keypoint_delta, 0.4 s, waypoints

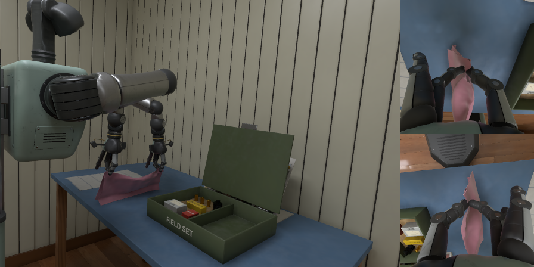R -377 314 1109, -7 100 -7, -68 0 73, 0, tips 0 -5 145, 23 85 142, 0 10 145, -23 78 145. L -185 334 1293, 8 99 7, 69 -1 -72, 0, tips 0 5 145, 23 -84 143, 0 -11 146, -23 -87 142. Base. Camera 1266, 1 11 99, 100 -7 0

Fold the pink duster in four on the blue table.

R521503478499500499499500499t500529481i500501500m500458470r500500500 L521506477501500500501500500t500471480i500496497m500545467r500498498 B500500500
